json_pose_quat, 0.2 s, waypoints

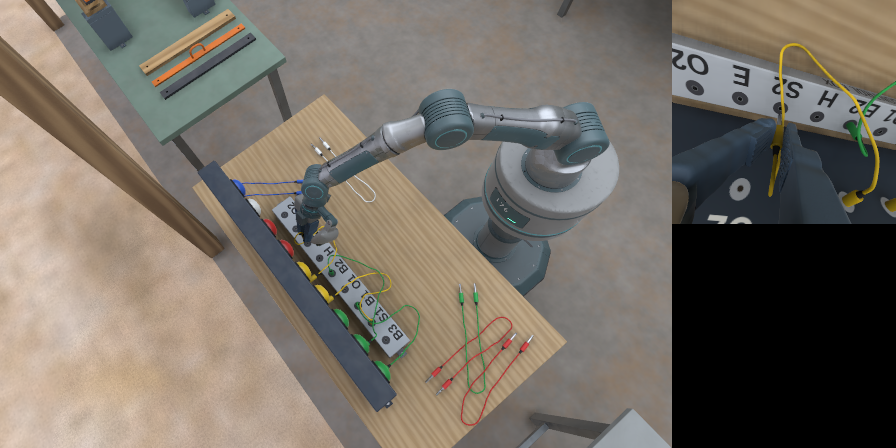R 727 -323 111, 37 8 -92, 0 100 9, 12. Base. Camera 836 157 1382, -15 -33 -93, -78 61 -9
{"arm": {"position": [0.727, -0.323, 0.111], "rotation": [0.190, 0.008, 0.981, 0.045], "gripper": 0.012}, "base": [0.000, 0.000, 0.000]}

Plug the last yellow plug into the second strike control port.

{"arm": {"position": [0.727, -0.323, 0.108], "rotation": [0.187, 0.009, 0.981, 0.045], "gripper": 0.000}}
